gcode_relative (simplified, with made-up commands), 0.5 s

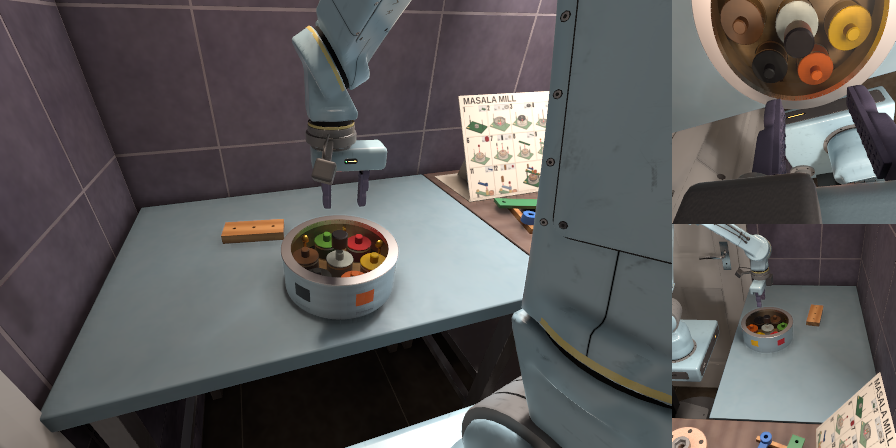R 428 76 179, 1 1 -100, -13 -99 -1, 43. Camera 17 188 402, 81 -24 -53, -28 -96 0

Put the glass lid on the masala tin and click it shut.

G91 G1 X-42.4 Y5.4 Z36.3
